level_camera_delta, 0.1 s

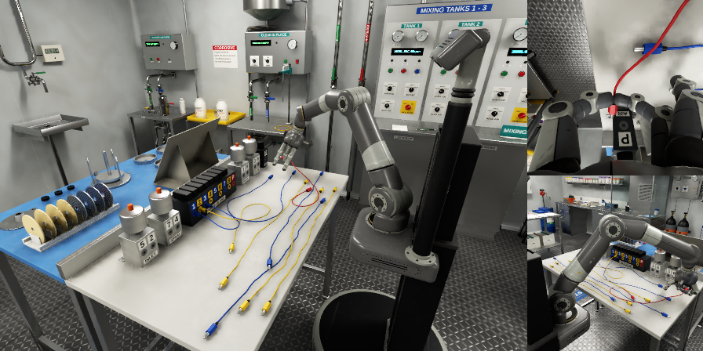R 120 616 1518, -29 95 10, -45 -4 -89, 0, tips 0 -14 158, 30 99 174, 0 8 160, -30 99 174. Base. Camera 668, -1 42 91, 100 2 0

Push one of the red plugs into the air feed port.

R463502496501500501500t500505497i500496501m500493496r500497502 B500500500
